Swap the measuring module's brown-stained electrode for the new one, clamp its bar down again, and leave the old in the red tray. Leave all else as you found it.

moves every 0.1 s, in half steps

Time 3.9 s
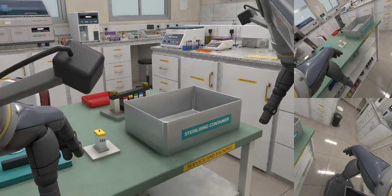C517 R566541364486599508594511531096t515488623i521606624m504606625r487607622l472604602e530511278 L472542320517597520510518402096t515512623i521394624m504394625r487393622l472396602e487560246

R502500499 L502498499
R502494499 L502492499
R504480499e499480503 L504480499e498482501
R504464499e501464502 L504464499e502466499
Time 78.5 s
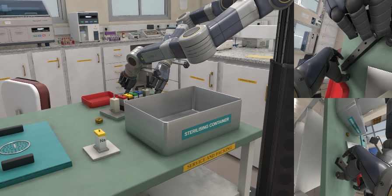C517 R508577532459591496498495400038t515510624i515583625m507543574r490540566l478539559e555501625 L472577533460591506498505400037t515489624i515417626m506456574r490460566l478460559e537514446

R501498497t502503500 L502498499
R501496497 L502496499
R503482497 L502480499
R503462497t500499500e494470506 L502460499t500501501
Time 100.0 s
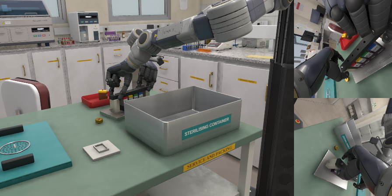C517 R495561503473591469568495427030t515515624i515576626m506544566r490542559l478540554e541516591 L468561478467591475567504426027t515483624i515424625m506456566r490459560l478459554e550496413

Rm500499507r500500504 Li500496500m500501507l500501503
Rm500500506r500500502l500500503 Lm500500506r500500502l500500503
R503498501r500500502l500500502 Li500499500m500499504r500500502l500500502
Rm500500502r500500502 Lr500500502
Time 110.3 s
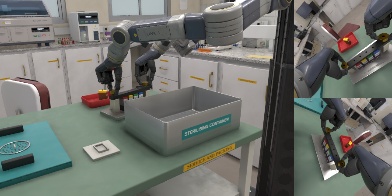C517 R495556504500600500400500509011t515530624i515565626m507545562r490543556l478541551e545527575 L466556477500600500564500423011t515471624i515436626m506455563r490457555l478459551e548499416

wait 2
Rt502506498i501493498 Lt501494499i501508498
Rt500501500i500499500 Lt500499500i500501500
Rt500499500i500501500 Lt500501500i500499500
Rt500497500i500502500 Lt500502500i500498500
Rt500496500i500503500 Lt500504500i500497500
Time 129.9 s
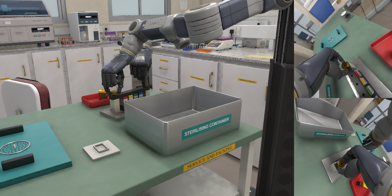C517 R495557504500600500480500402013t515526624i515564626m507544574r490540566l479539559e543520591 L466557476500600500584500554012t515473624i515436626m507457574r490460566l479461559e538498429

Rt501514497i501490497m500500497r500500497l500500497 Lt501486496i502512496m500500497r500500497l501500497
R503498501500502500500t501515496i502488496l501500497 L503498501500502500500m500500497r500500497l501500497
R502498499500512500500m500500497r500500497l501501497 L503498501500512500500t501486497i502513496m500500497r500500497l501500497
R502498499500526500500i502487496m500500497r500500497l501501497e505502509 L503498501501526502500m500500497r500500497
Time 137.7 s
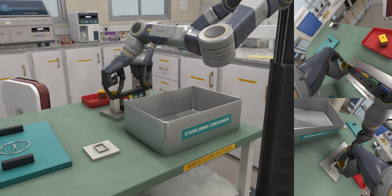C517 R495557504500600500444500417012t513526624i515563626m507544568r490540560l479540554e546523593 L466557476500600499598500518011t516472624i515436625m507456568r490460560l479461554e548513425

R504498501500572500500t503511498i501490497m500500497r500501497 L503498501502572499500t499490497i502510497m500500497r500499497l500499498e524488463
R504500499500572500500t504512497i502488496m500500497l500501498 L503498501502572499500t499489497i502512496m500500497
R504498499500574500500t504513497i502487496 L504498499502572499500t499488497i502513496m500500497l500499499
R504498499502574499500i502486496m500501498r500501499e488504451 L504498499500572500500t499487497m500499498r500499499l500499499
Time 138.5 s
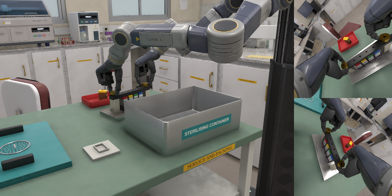C517 R495557505500600499401500514012t514528624i516563625m507545563r490542556l478542551e545527574 L466557477500600500561500420011t516471624i515436625m507455563r490458556l478458551e549509420

R504498499502564499500 L503498501500566500500
R504498499500548500500 L504496501500548500500
R504498499500528500500 L504496501500528500500
R504498499502512499500 L504496501500512500500
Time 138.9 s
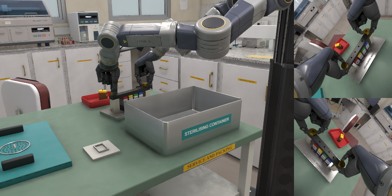C517 R495557505500600499413500549011t514528624i516563625m507545563r490542556l478542551e544525564 L466557477499600500528501404011t517471624i515436625m507455563r490458556l478458551e543507426

hold
Rt505512497r500501499 Lt497492498i502510498r499499499
Lt497494498i502509498
Lt496495499i501508498r500499500
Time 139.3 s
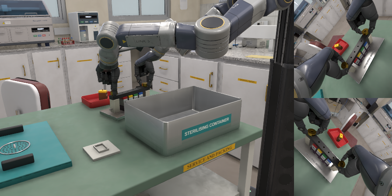C517 R495557504500600500413500550011t514528624i516563625m507545563r490543556l478542551e544524563 L466557477500600500527500404011t516471624i515435626m507455563r490457556l478458551e543507426

Lt497494498i501510497m500500501r500500501l501500501
Lt498495499i501508498
Lt499496499
Lm500501502r500500501l500501501
Lt500495499
Lr500501501
Rt504510497i501490497 Lt500496499i501506498
Rt501504499i500496499 Lt500499500i501502500r500499500
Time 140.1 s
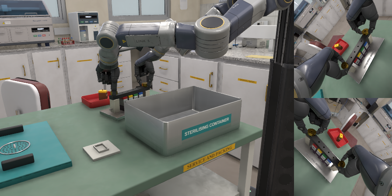C517 R495557504500600500413500550011t514528624i515564625m507545563r490543556l478542551e544524563 L466557477500600500527500404011t514471624i515435625m507456565r490458558l478459552e543507426

Rt500499500i500501500 Lt500501500i500499500r500499499
Rt500498500i500502500 Lt500502500i500498500m500500499
Rt500496500i500502500 Lt500504500i500497500
Rt500495500i500503500 Lt500505500i500497500
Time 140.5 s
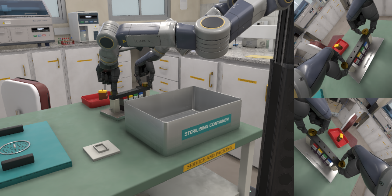C517 R495557504500600500413500550016t514525624i515567626m507545563r490543556l478542551e544524563 L466557476500600500527500404016t514474624i515431626m507456565r490457557l478459552e543507426

Ri500505499m500499505r500499502l500499501 Lt500504500i500496500m500500504r500502503l500500502
Rt501498500m500500506r500498506l501498505 Lm500500506r500502504l500500503
Ri500502500m500500506r500499505l500499504 Li500499500m500500506r500500504l500501503
Rm500500506r500499503l500499503 Lt501501500m499500505r500500504l500500502
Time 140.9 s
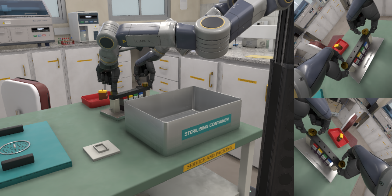C517 R495557504500600500413500550021t515523624i515572625m507544570r490541561l478540555e544524563 L466557476500600500527500404020t514477624i515428626m507456571r490459562l478460556e543507426

R503498503498498501500r500498504l501498503 Lm499500504r500499503l500500502
R503498503498484501500m500499503l501498503 L503498501500486500500r500500502l501500502e505496490
R503500503500466500500 L503498501500466500500r500500502
R503500501500444500500m499500501r500500502l500500501e505506553 L503498501500442500500l501500501
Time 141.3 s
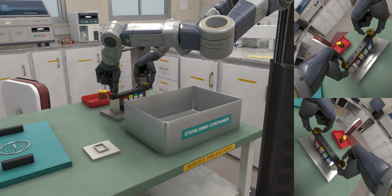C517 R495557504500600500405500533020t515523624i515572625m507543573r490539564l479538558e544525567 L466557476500600500544500410020t515478624i515428626m506456574r490459565l479460558e545507423

R503498501500426500500l500501501 L503498503500424500500r500501501l500500501
R503498503500416500500r500501501 L506498504500418500500r500501501e534530483
R503500503498414501500r500501501l500501501 L504498505500416500500l500501501e530560513
R501500502498414501500 L501498502500412500500e519562532
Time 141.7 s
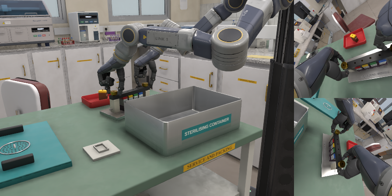C517 R495557504500600500405500470020t515523624i515572625m506543574r490540566l478539559e547527582 L466557477500600500588500453020t515478624i515428626m506456574r490460566l478461559e553515420

R501498502500412500500 L501498502500410500500
R501498502500408500500 L501498502499408498500
R501498502498406501500e487470538 L503500501497406499500
R501498502497408499500 L503500501497406499500
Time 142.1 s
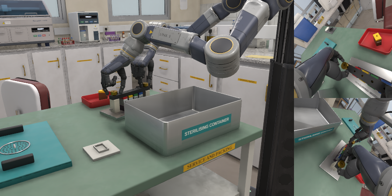C517 R495557504499600501447500415020t515523624i515572625m506543574r490540566l478539559e546523593 L466557477500600501598500521020t515478624i515428626m506456574r490460566l478461559e551521428

R501498502497424499500 L503500501498422501500
R502498499497444499500 L503500501497444499500
R502498499498468501500 L504500499499466498500e479490526
hold
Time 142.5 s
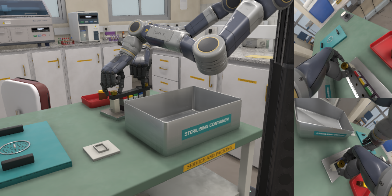C517 R495557504499600500480499402020t515523624i515572625m506543574r490540566l478539559e543519592 L466557477500600501584500555020t515478624i515428626m506456574r490460566l478461559e546521437

R504498501500498500500
R504498501
hold
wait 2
R501500502 L500500500
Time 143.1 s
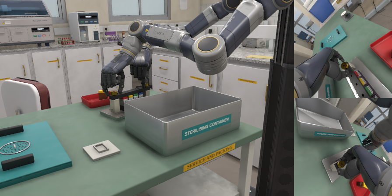C517 R495557504500600500480500402020t515523624i515572625m506543574r490540566l478539559e543519592 L466557477500600500584500555020t515478624i515428626m506456574r490460566l478461559e545521437

hold
hold
Rt500501500i500498500 Lt500499500i500503499
Rt500504500i500495500 Lt500495500i500507499
Ri500495500 Li500506500
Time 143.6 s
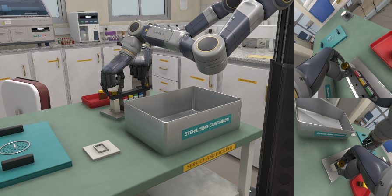C517 R495557505500600500480500402018t515524624i515570626m506543574r490540566l478539559e543519592 L466557477500600500584500555018t515477624i516431625m506456574r490460566l478461559e545521437

Rt500504501i500495500 Lt500496500
Rt500503500i500495500 Lt500496500i500504500
Rt500498500i500494500 Lt500501500
Rt500503499i500497499 Lt500496499i500505499
Rt501508498i501493498m500500499r500500499l501500499 Lt501491497i501509497m500500497r500500497l501500498
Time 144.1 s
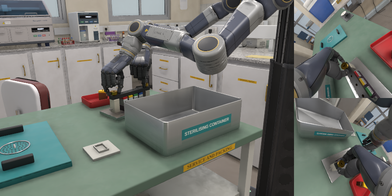C517 R495557504500600500480500402014t515525624i515565626m506543574r490540566l478539559e543519592 L466557477500600500584500555014t515475624i515435626m506456574r490460566l478461559e545520437

Rt501513497i501489496m500500497r500500497l501500497 Lt501486496i502512496
R503498501t501514497i501487496 Lt501487497m500500497r500500497l501499497
Rm500500497r500500497l501500497 Li501512497m500500497r500500497
R503498501500510500500t502512497i502489496m500500497r500500497 L503498501498508501500i501511497m500500497r500500497l500500498
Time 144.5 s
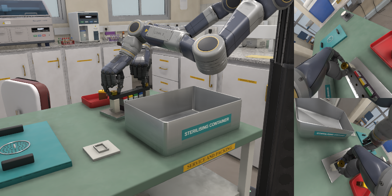C517 R495557504500600500480500402012t514527624i515564625m506544571r490540563l479539556e543519592 L466557477500600500584500555012t515473624i516436625m506456570r490460562l479460556e545521437

R503498501500524500500t501508498i501493498m500500497l501501498 L503498501498522501500t500492498i500507498m500500497r500500497l500500498
R503498501500546500500t501505499i501495499m500500497r500500497l500500498 L503498501500542500500t500495499i501505499m500500497r500500497l500500498
R504498499500566500500m500500497l500501498 L503498501500562500500t499495499m500500497r500499498l500499498e526500458
R504498499500576500500t503506499i501494499r500501498 L504498499500572500500t499494499i501506499
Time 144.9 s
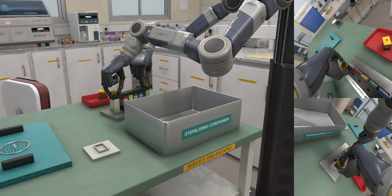C517 R495557505500600500449500414012t513527624i516564625m506544567r490540560l479540554e545521594 L466557477500600499596500527012t516473624i516436625m506456566r490460559l479460553e549521431

R504498499500580500500t503508499i501492498m500501498l500501499 L504498499502574499500t499493498i501507498r500499499l500499499
R502498499500582500500m500501498r500501498l500501499e498514469 L503500501503574501500t499492498i501509497m500499498r500499498l500499499e519488462
R502498499500582500500t504510498i501491497m500501498l500501499 L503500501501576502500t498492498i501511497
R503500501502580499500t505511497i501490497m500500498r500501498l500501499 L503498501500576500500t498490498i502512497l500499499
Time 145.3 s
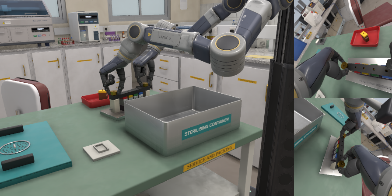C517 R495557504500600499409500459012t513528624i516563625m506545564r490541558l479541552e546525587 L466557477500600499596500471011t517472624i515436625m506455564r490458557l478458552e554519423

R503500501502580499500t505513497i501490497 L503498501502574499500i502512496m500500499r499499499
R502498499501566502500i501489497l500500499 L503498501503560501500t498490497l500500499
R502498499501546502500r499501499e487492460 L503498501501542502500
R503498501502526499500t507513497i501490497 L503498501500524500500t496490497r500499499
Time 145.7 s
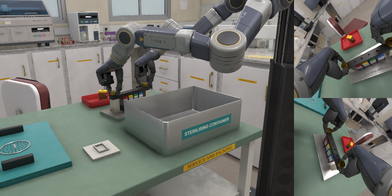C517 R495557504499600499400499507011t511528624i516563625m506545563r490542556l478542551e545526576 L466557476500600500574500432011t518471624i515436625m506455563r490458556l478458551e552516422

Rt508513497
L503496503500502500500
hold
Rt509513497
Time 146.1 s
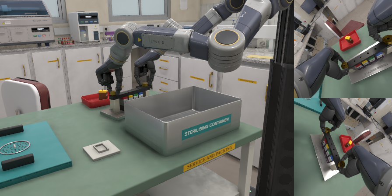C517 R495557504500600500401500510011t511528624i516563625m506545563r490543556l478542551e544525575 L466557477500600500571500430011t518471624i515436625m506455563r490457556l478458551e552516422

hold
Lt494490497i502513496
R504498501t510513497 L505496503
hold
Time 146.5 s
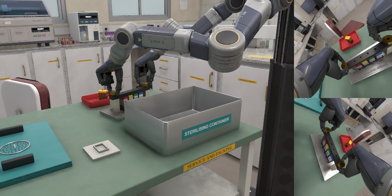C517 R495557505500600500401500510011t512528624i516563625m506545563r490543556l478542551e544525575 L466557477500600500571500430011t517471624i515436625m506455563r490457556l478458551e552516422

hold
Rt506509498i500494498 Lt496494499i501508498
Rt501502500i500498500 Lt499498500i500502500
Rt499499500i500501500 Lt500501500i500499500
Rt500497500i500502500 Lt500502500i500498500
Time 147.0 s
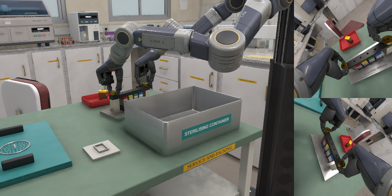C517 R495557504500600500401500510013t512527624i516565626m506545563r490543556l478542551e544525575 L466557477500600500571500430013t517472624i515434626m506455563r490457556l478458551e552516422

Rt500496500i500503500 Lt500503500i500497500
Rt501495500i500505500m500500501r500500501l500500501 Lt500503500i500497500
Rt502497500i500505500m500499505r500499502l500498504 Li500497500m500500501r500500501
Rm500500506r500498506l500499503 Lt499502500m500501505r500501502l500501501
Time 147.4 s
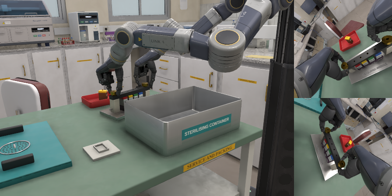C517 R495557504500600500401500511020t513522624i516570626m506544565r490542557l478541552e544525575 L466557477500600500571500429017t517475624i515431625m506455563r490457556l478458551e552516422

Rt502500500i499501500m500500506r500499504l501498505 Li500498500m500500506r500502506l501502505
Rm500500506l501500503 Lt498502500m500500506r500501504l501501504
R503498501500496500500t501500500m500500502r500500502l500500503 L503498501500496500500r500503504l501501506
R503498501500480500500m500500502l500500502 L503498501500482500500m500500502r500502504
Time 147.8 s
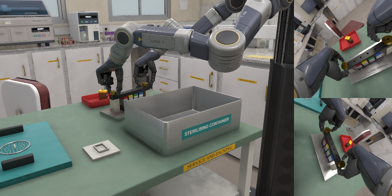C517 R495557504500600500400500509020t514522624i515571626m506544572r490541562l478540557e544525575 L466557477500600500572500430020t515477624i515429626m506456570r490459561l479460556e552516422

R503498501498458501500m500500502r500500502 L505498503500462500500m500500502l501501503
R503498503498434501500r500500502l501500501 L505498503498438501500m500500502l500500502
R503498503500416500500r500500502l501500501e511492566 L503498503498422501500m500500502r500499501l500500501e502510508
R503498503500406500500m500500501r500500502 L501498504500412500500m500500502r500499501
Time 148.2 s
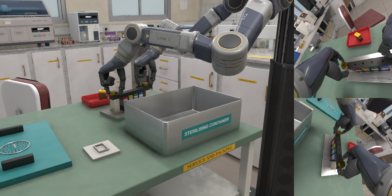C517 R495557504500600501407500463020t515522624i515571626m506544574r490541564l479540559e546525586 L467557477500600500594500467020t515478624i515428626m506456572r490461565l479461559e554518422

R501500504498400501500 L501500502500408500500m500500502r500499501
R501500502498402501500r500499501 L501500502498410501500e467508548
R501498502498408501500 L503498501498414501500m500500501
R500496500497426499500 L502498499498430501500
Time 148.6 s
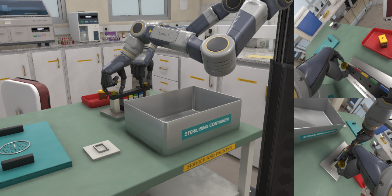C517 R495557505500600501455500410020t515522624i515571626m506543574r490540566l479540559e544520594 L466557477500600500594500533020t515478624i515428626m506456574r490460566l479461559e549521432

R500496500497448499500 L503498501500450500500
R504498499500470500500 L503498501500472500500e480490521
hold
hold
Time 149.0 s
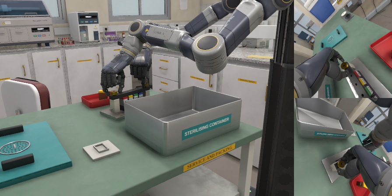C517 R495557504500600500480500402020t515522624i515571626m506543574r490540566l479540559e542518592 L466557477499600500583500555020t515478624i515428626m506456574r490460566l479461559e545520436

hold
hold
hold
R501500502
L502500499
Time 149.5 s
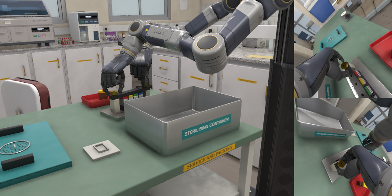C517 R495557504500600500479500402020t515522624i515571626m506543574r490540566l479540559e542518592 L466557477500600500584500555020t515478624i515428626m506456574r490460566l479461559e545520437

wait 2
R503500501
hold
Rt500505500i500494500 Lt500496500i500506500
hold
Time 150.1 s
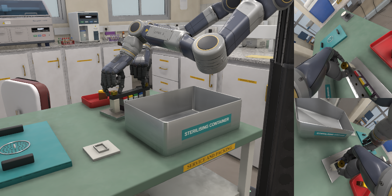C517 R495557505500600500479500402016t515525624i515568626m506543574r490540566l479540559e542518592 L466557477500600500584500555017t515476624i515431626m506456574r490460566l479461559e545520436

Rt500505500i500494500 Lt500496500i500506500
Rt500499500i500494500 Lt500497500i500506500
Rt501500500i500498500 Lt500497500i500501499
Rt501506499i501494498m500500499r500500499 Lt500499500i500504499
Rt501512498i502490497m500500497r500500497l500500498 Lt500495499i501508498m500500499r500500499l500500499
Rt501515496i502487496 Lt501490498i502513497m500500497r500500497l500500497
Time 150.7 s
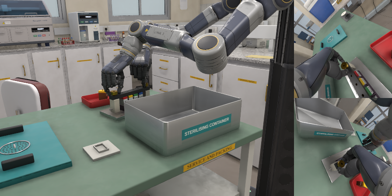C517 R495557504500600500479500402012t515527625i516564626m506544572r490540564l479540558e542518592 L466557477500600500584500555012t515473624i515435626m506456573r490460565l478461559e545520436

R503498501500506500500t501513496m500500497r500500497l501500497 L503498501500504500500t501488497i502515496l501500497
R502498499498518501500t501512497m500500497r500500497 L503498501500518500500i502514496m500500497r500500497
R504498499498536501500t501508498i501492498m500500497l501501498e508504510 L504498501500538500500t501487497i502514496m500500497r500500497l501499498
R504498501500560500500t501506499i501494499m500500497r500500497l500500498 L504498501500560500500m500500497l501499498
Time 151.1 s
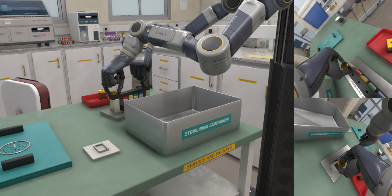C517 R495557505500600500459500409012t513527624i516564625m506544569r490540561l479540555e544519594 L466557477500600500593500536011t517472624i515436625m507456569r490460561l479460555e547520433

R503498501502576499500t502507499m500500497r500501498l500500498 L503498501500576500500m500500497r500500497l500500498
R504498499500582500500t503508498i501493498m500500497r500501498l500501498 L503498501500582500500t498489497m500500497l500500498e527490453
R502500499500584500500t503508498i500492497 L503498501500584500500m500500497r500499497l500500498
R503500501500584500500t504510498i500491497m500501498r500501498l500501498 L503498501500584500500
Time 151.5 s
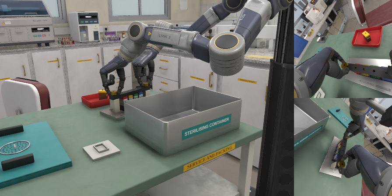C517 R495557504500600500414500449011t511527624i516563625m507544565r490541559l478541553e546523591 L466557476500600499597499475010t520470624i515436626m507456566r490459558l479460553e553519424

R503498501500584500500t506512498i500490498m500501498 L503498501502584499500t493490497m500500497l500499498
R501498504500586500500t508513497i501489497m500501498r500501498e485502435 L505498503502584499500
R501500504503586501500t510515497i501488497 L504498501500586500500t490490497m500499498r499499499
R501500508504586501500t505512497i501487496m500500499r500501499 L500498494500584500500
